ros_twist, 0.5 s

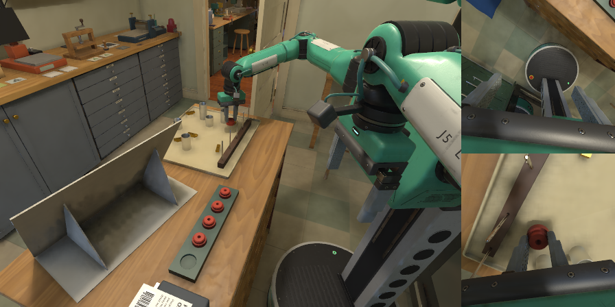R 469 -486 73, 0 1 -100, 96 29 0, 29. L 332 207 330, 0 0 -100, 0 -100 0, 110. Base. Camera 556 487 614, -8 -80 -60, -100 7 3

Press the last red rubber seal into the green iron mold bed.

right_twist: {linear: {x: -0.001, y: 0.158, z: 0.150}, angular: {x: 0.00, y: 0.00, z: -0.18}}
right_gripper: {position: 0.000}
left_twist: {linear: {x: -0.001, y: 0.000, z: 0.000}, angular: {x: 0.00, y: 0.00, z: 0.00}}
left_gripper: {position: 0.110}
cmd_vel: {linear: {x: 0.000, y: 0.000}, angular: {z: 0.000}}
